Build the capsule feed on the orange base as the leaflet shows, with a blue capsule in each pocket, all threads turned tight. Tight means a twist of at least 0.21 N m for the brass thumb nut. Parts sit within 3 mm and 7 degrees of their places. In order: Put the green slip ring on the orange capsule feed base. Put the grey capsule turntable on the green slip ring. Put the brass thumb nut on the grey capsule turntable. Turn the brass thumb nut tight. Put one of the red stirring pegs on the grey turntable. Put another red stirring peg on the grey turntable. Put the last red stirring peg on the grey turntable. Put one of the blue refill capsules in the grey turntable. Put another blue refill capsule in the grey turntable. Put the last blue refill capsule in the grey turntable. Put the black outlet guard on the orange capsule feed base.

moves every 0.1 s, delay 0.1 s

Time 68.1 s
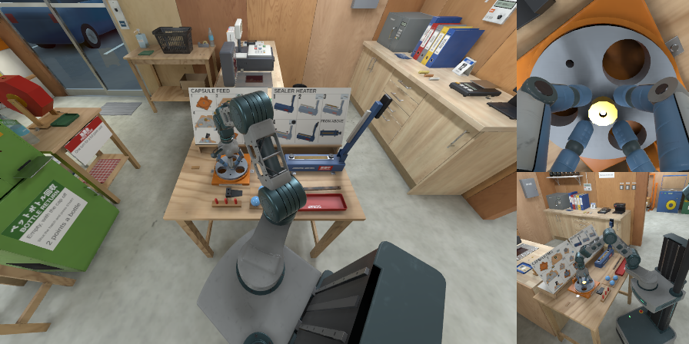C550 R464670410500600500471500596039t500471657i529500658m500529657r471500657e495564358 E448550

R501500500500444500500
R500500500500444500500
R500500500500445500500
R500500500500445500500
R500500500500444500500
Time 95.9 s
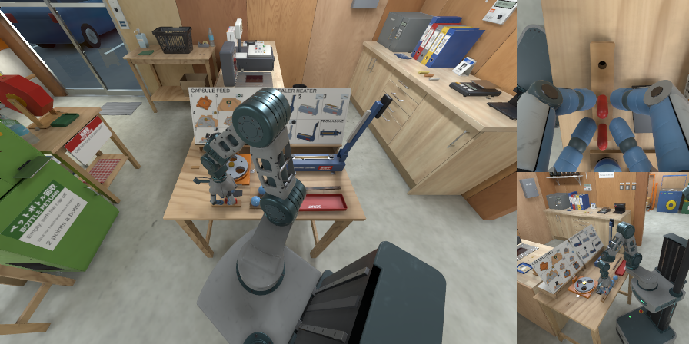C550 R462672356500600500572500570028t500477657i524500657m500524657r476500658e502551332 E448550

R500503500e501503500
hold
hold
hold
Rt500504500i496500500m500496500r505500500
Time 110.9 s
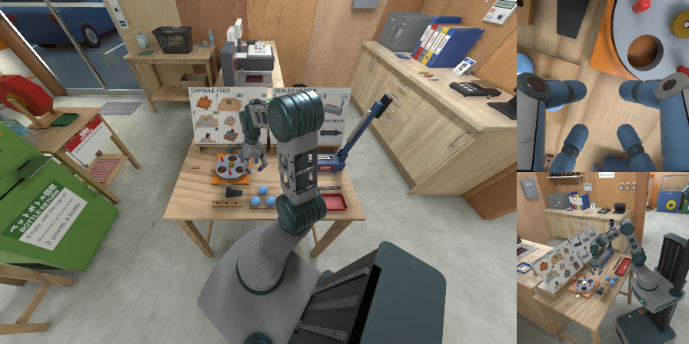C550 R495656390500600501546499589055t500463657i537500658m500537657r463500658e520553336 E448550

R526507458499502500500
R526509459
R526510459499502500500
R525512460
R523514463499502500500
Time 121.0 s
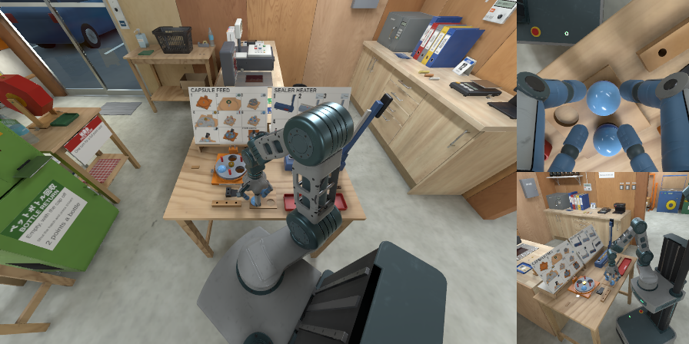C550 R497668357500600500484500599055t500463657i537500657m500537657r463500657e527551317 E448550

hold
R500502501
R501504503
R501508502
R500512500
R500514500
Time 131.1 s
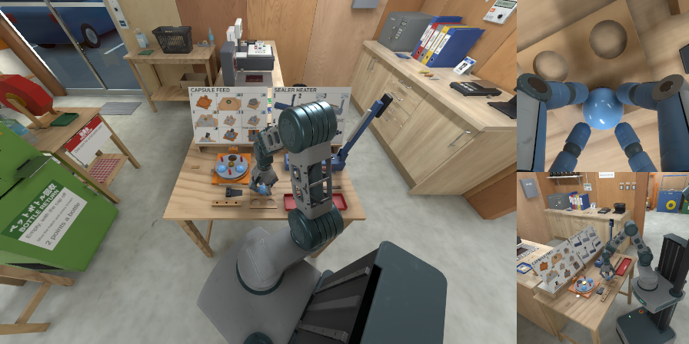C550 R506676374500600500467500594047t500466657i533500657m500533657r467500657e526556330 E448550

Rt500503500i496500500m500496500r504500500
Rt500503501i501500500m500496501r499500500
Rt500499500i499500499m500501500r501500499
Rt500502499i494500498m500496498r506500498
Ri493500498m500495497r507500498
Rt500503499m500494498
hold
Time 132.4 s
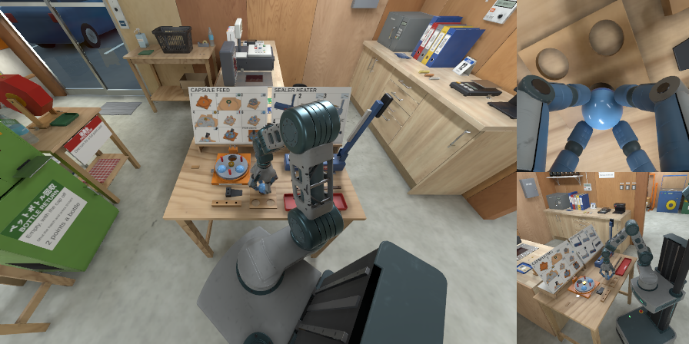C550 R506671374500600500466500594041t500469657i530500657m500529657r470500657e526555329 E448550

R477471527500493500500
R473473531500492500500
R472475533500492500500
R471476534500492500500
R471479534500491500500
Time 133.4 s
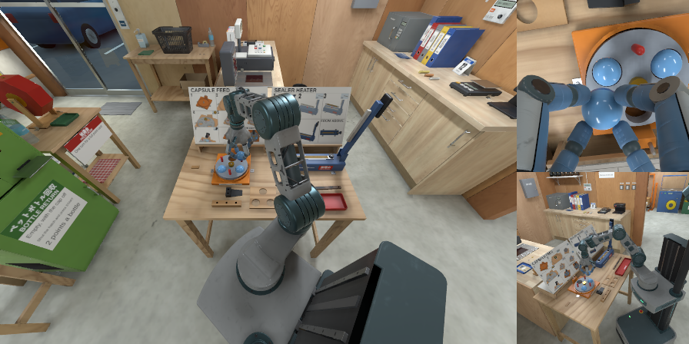C550 R477649409500600499440501580041t500469657i530500657m500529657r470500657e511561348 E448550

R471515534501491500500
R477525528501493500500
R484529518501496500500
R492525510501498500500
R497517504i495499498r505499498
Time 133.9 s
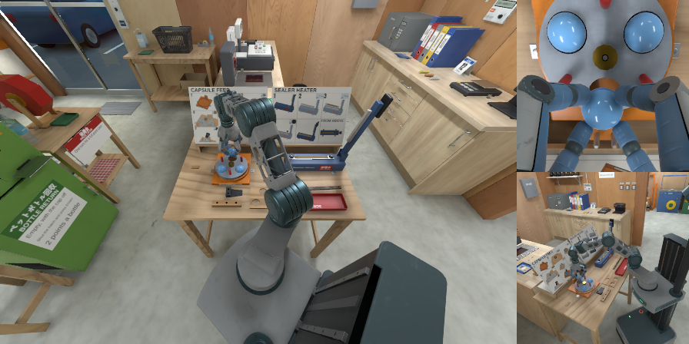C550 R465659423501600499430501572041t500469657i530500657m500529657r470500657e498571363 E448550

R500508501i495499498r505499498
Ri495499498r505499498
Ri495499498
Ri495499499r505499499
R499501500t500506498i490499497m500491497r510499497
R499503500t500510496i484499494m500485494r516499494
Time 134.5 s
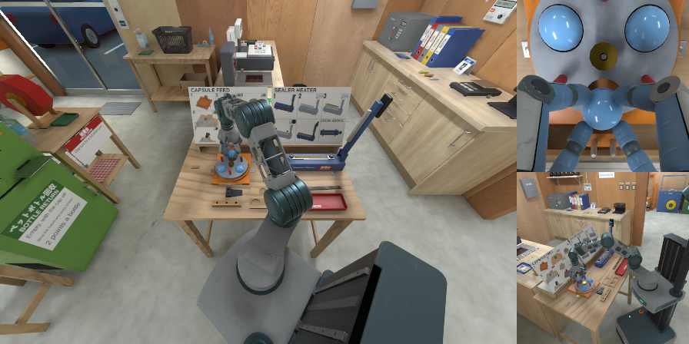C550 R464662424500600500430500571041t500469657i530500657m500529657r470500657e497573364 E448550

R498506500t500511496i482499493m500483493r518499493
R499510500i482499493r517499493
R500512500i483499493r517499493
R501513500i483499493r517499493
R500511500i483499493r517499493
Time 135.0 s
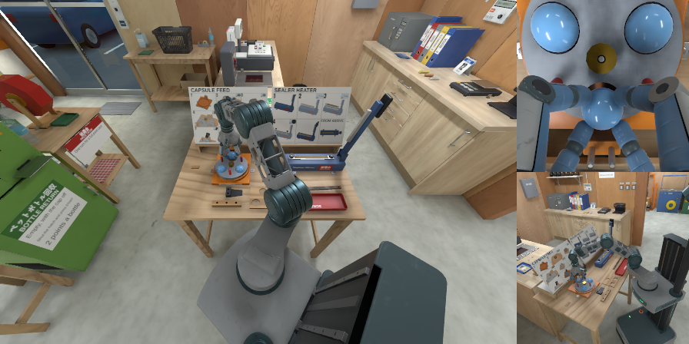C550 R464666424501600500430501571039t500470656i529500657m500528657r471500657e496574365 E448550

R500508499i483499493r517499493
R500504500
hold
R500500500
hold
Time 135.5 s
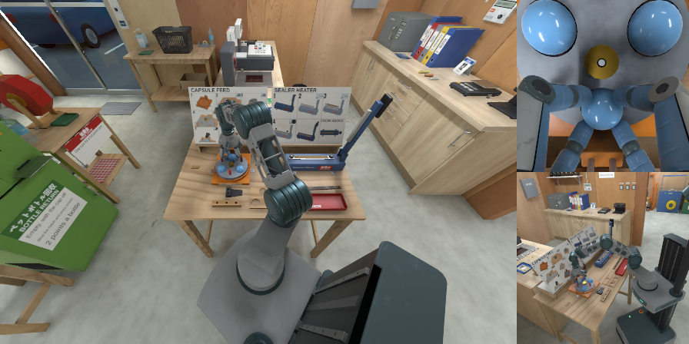C550 R464670424500600500430500571039t500470656i529500657m500528657r471500657e496576366 E448550

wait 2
Rt500507497i487499495m500488495r513499495
Rt500502499i496500498m500496498r505500498
Rt500499500i501500500m500501500r499500500
Rt500497500i503500500m500503500r497500500
Rt500496500i505500500m500504500r495500500
Ri504500500
Rt500499500
Rr499500500
R500498500m500501500
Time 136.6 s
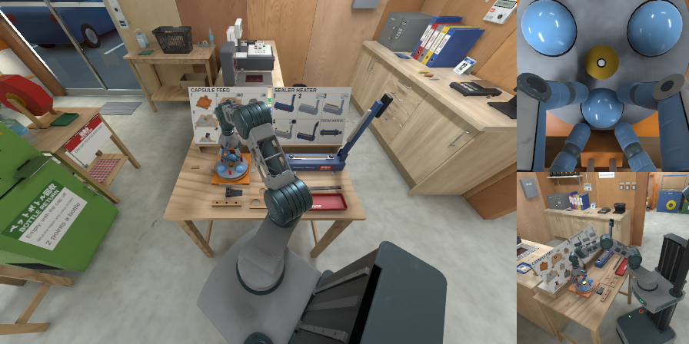C550 R464670424500600500430500571048t500466656i534500657m500533657r466500657e495576366 E448550

R500488500i501500500e504499496
R500477499t500499500i502500500m500502500r498500500
R500468491t500498501m500503500
R499467480500499500500i502500500
R499476466
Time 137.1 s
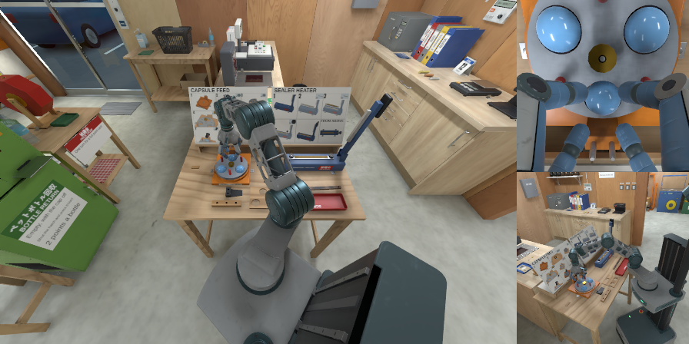C550 R464662422500600500430500572051t500465657i536500657m500535657r464500657e497573363 E448550

R500487455500499500500t500499500
R499494450499499500500t500499500
R499497448499499500500
R499501449499499500500
R499505450499498500500
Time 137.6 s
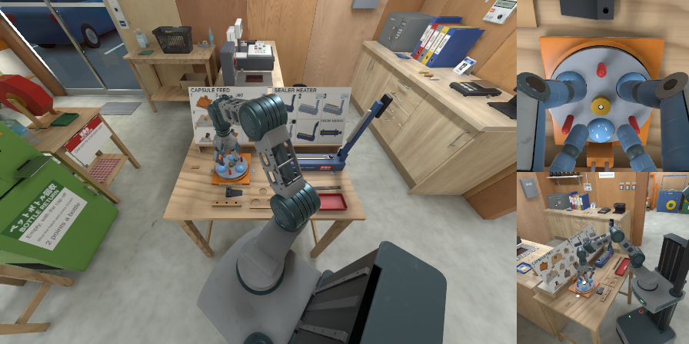C550 R463654400500600501429499570054t500463657i537500657m500537657r463500657e503561346 E448550

R498516454
R499528460e502500486
R500534467e497505492
R500534473499499500500e494507496
R499529482e492505501
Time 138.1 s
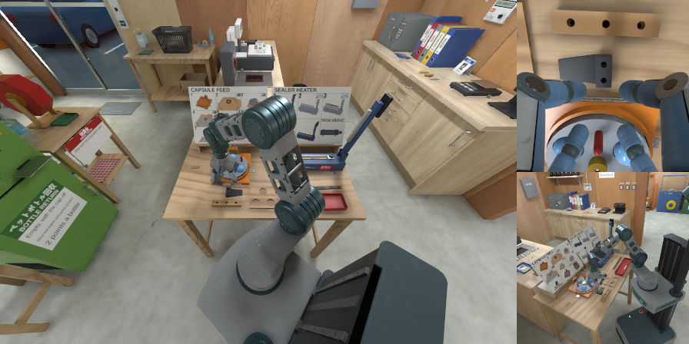C550 R463664377500600501428500569054t500463657i537500657m500537657r463500657e505558336 E448550

R500523491e492507504
R500513498e496505503
Re499500502
R500500500
hold
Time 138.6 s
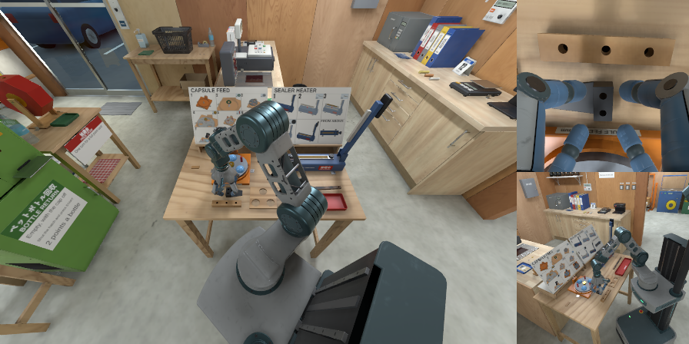C550 R462674372500600500427500568054t500463657i537500657m500537657r463500657e502560337 E448550

hold
R500501501
R500505501
R500510501
R500514500
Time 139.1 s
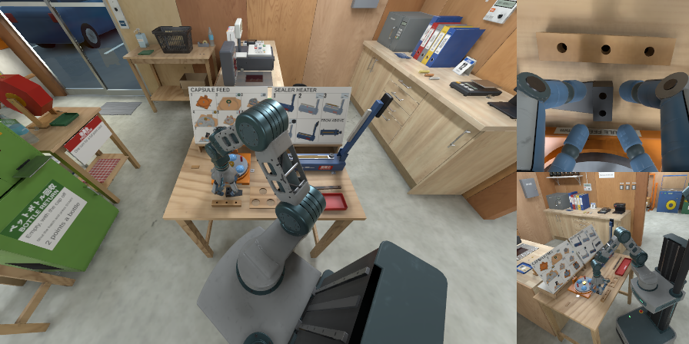C550 R462675372500600500427500568054t500463657i537500657m500537657r463500657e502560338 E448550

R500512500
R500507500
hold
hold
R500500500
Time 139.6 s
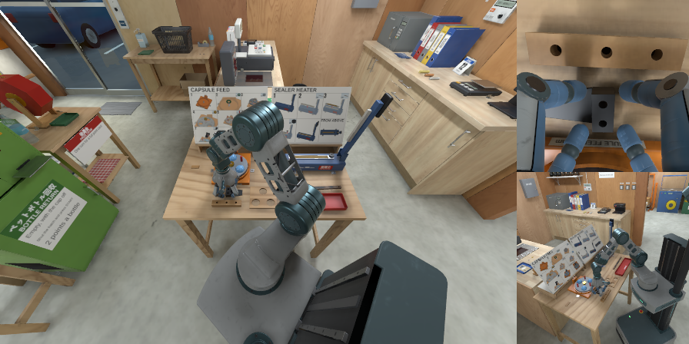C550 R463680372500600500427500568054t500463657i537500657m500537657r463500657e500562340 E448550

hold
Rt500504500i496500500m500496500r504500500
hold
Rt500504500i496500500r504500500
Rt500504500i496500500m500496500r504500500
Rt500504500i496500500r504500500
Rt500504500i496500500m500496500r504500500
Rt500504500i496500500m500496500r504500500
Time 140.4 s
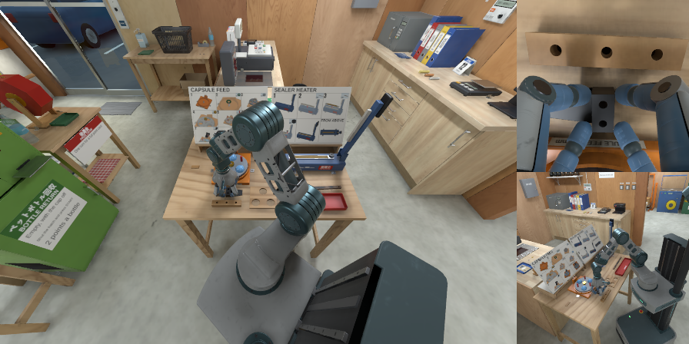C550 R463680372500600500427500568042t500470657i531500657m500531657r470500657e500562340 E448550

Rt500504500i496500500r504500500
Rt500501500i499500500m500501500r501500500
Rt500504498i493500497m500494497r507500497
Rt500508496i487500494m500487494r513500494
Rt500510495i483500493m500483493r516500493
hold
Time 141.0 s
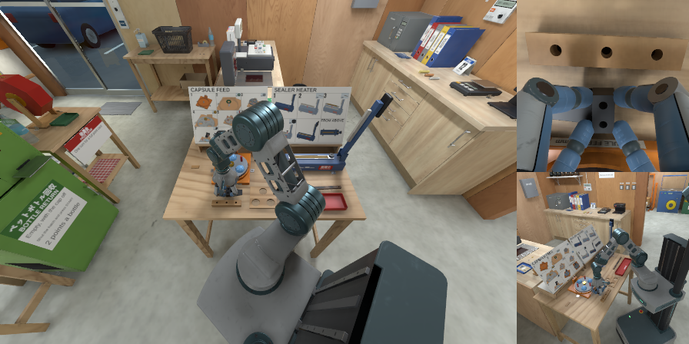C550 R463680372500600500427500568035t500473657i528500657m500528656r473500656e500562340 E448550

hold
R500498500500501500500i485500494m500486495
R500487502500502500500
R500474506500504500500
R500463514500510500500
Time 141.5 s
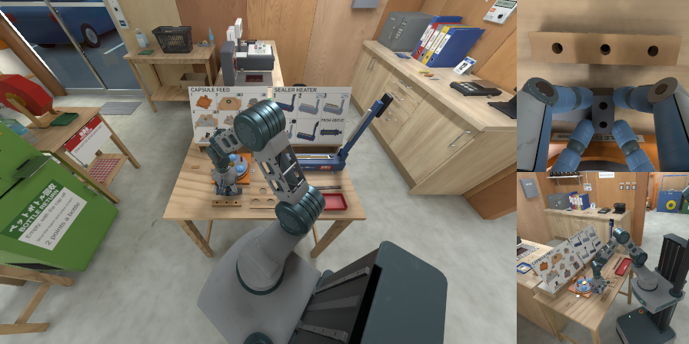C550 R463676373500600500428500570035t500474656i527500657m500527656r474500656e501561339 E448550

R500457521500515500500
R501455525500518500500
R501459527500519500500
R500470528500519499500
R500482528500519499500
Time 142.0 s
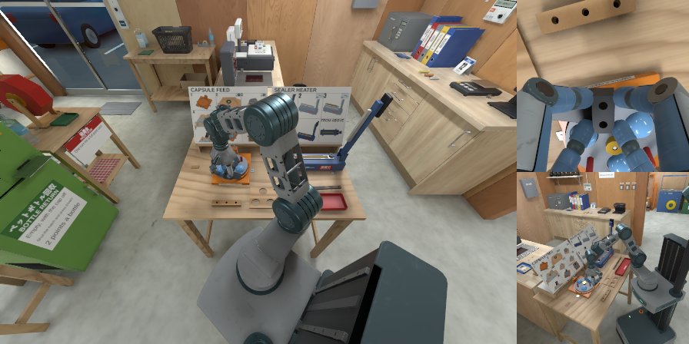C550 R463654385499600500451499587034t500474656i527500657m500527657r474500656e507556337 E448550

R500491527500519500500e496508514
R501494527500520500500
R502495527500520500500
R500496527500519500500
R500497527500518500500
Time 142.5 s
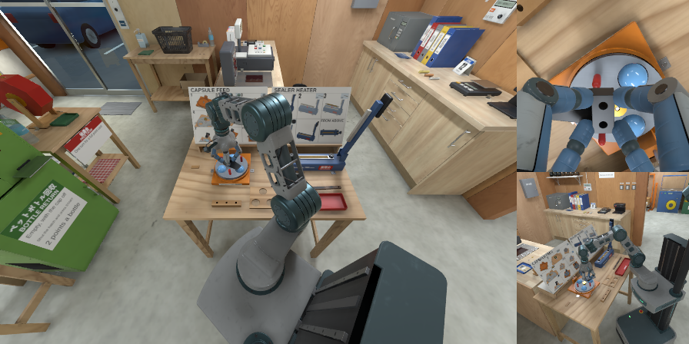C550 R463650399500600500486500599034t500474656i527500657m500527657r474500656e505559345 E448550

R501497527501519500500
R500498527501519500500
R500498527500519500500
R501498527500519500500
R501499527501519500500t500508497m500485493
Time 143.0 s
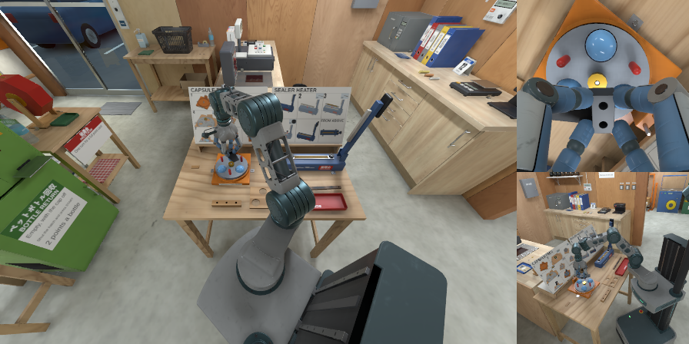C550 R464649414500600499521501598034t500474656i527500657m500527657r474500656e501564354 E448550

R500500526501518500500
R500500526501519500500
R501501527500519500500e493514519
R501501527500519500500e493515519
R501502526501518500500e492515519
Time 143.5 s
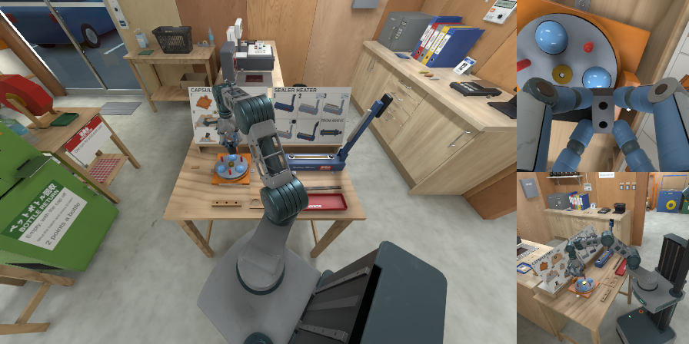C550 R464649428500600499553501585034t500474656i527500657m500527656r474500656e497569364 E448550

R500504523501516500500e492514517
R500511516501512500500e495513512
R500516510501507500500e496510509
R500511504
hold
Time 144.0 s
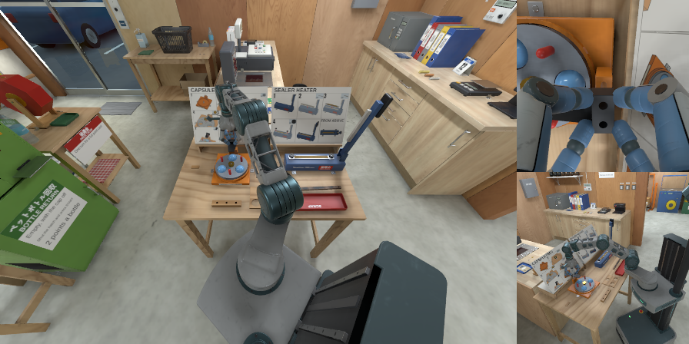C550 R464654437500600500571500571034t500474656i527500657m500527656r474500656e493577372 E448550

R500500500500500500500
hold
R500500500
hold
R500501499500501500500
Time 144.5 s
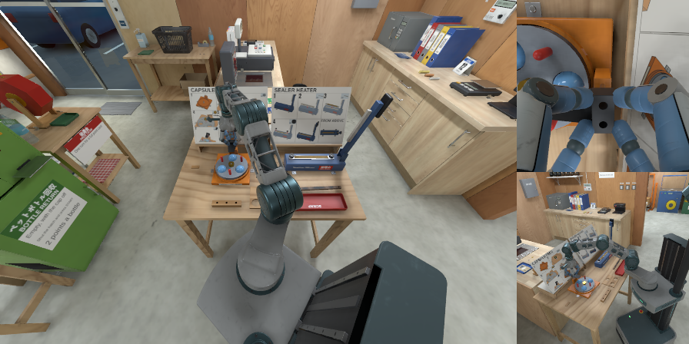C550 R465654437500600500571500571034t500474656i527500657m500527656r474500656e493577372 E448550

R499504499
R499507499500501500500
R500508500
R500509500
R499510500
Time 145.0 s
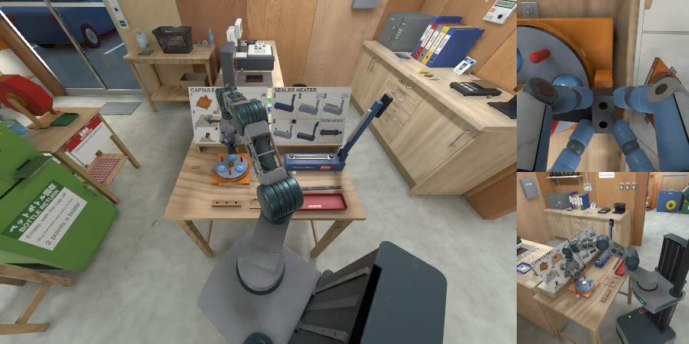C550 R464657437500600500572500570034t500474656i527500657m500527656r474500656e493578372 E448550

R499510500
R500510500
R500508500
R500505500
hold
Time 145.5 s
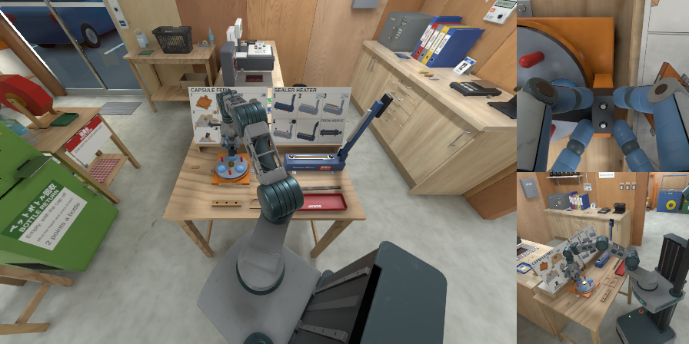C550 R464662437500600500572500570034t500474656i527500657m500527656r474500656e493579373 E448550

hold
hold
Rt500504499i492500497m501493497r507500497
Rt500501500i499500500m500499500r499500500
Rt500498500i502500500m500502500r498500500
Rt500497500i503500500m500503500r497500500
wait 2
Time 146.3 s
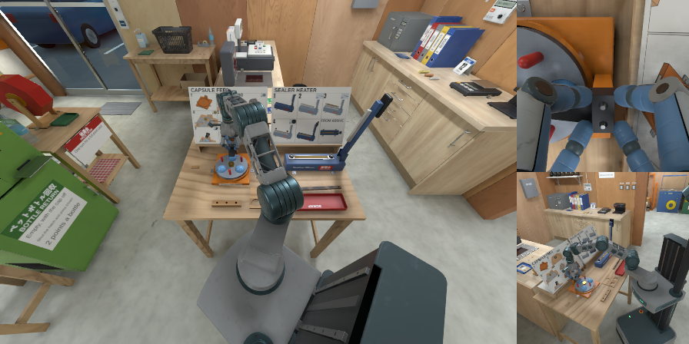C550 R464662437500600500572500570039t500471657i529500657m500529657r471500657e493579373 E448550

hold
hold
R500493499
R500482499t500498500i501500500m500501500r498500500
R502471495503500501500i502500500
R505466487506500504500t500498501m500502501r498500501
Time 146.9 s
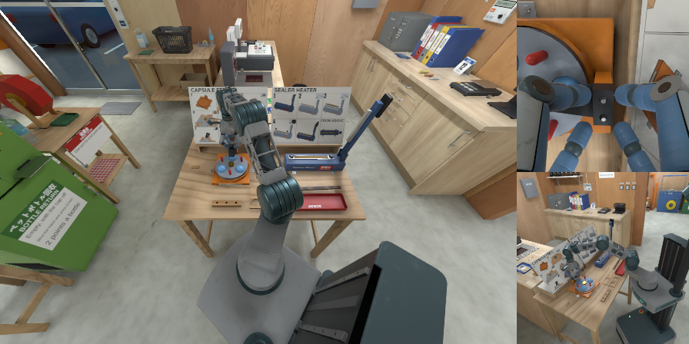C550 R464657437500600500571500570043t500469657i531500657m500531657r469500657e493578373 E448550

R510467479510500506500
R512474473513500508500r499500501
R512479469514500509500t500499500e540470447
R513480468514500509500
R514480468515500510500
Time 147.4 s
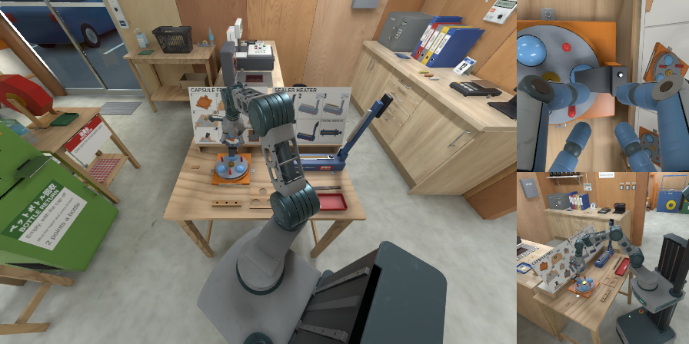C550 R469643425487597522572493569047t500467658i533500657m500533657r467500658e508562352 E448550

R512481469515500510500
R512481469514500509500
R513481469514500509500
R513482471514500509500
R512483472513500508500
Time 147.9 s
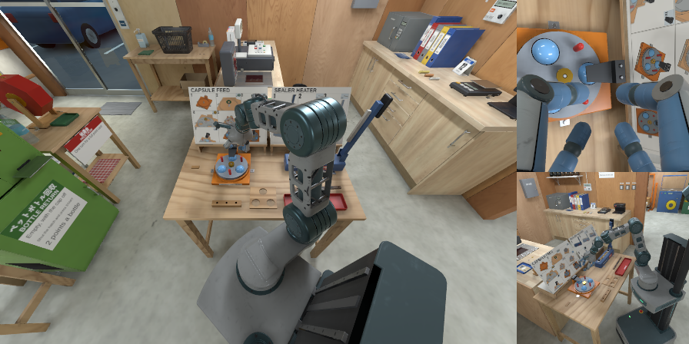C550 R475632409472583548574487566047t500467658i533500657m500533657r467500658e526551323 E448550

R509486476511499507500
R507490482509499506500
R505494489505500504500
R502497495502500501500
hold
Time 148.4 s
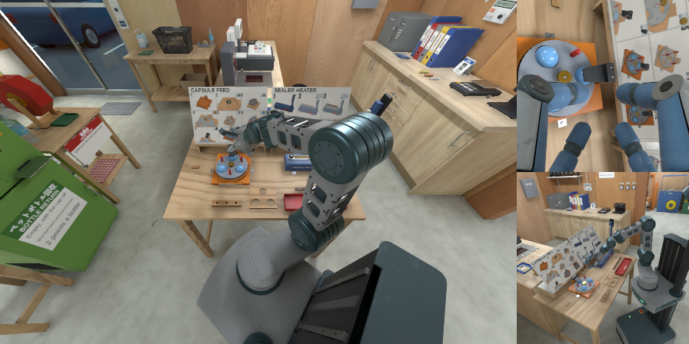C550 R479626400464571561575483564047t500467658i533500657m500533657r467500658e536548305 E448550

hold
hold
hold
hold
hold
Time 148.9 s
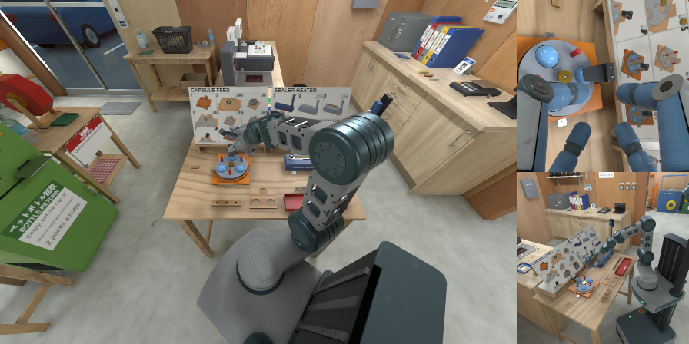C550 R479626399464571561575483564047t500467658i533500657m500533657r467500658e537548305 E448550

hold
hold
hold
hold
hold
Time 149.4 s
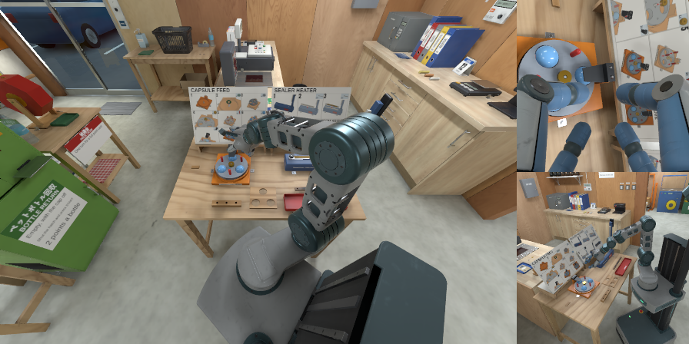C550 R479626399464571561575483564047t500467658i533500657m500533657r467500658e537548305 E448550

done
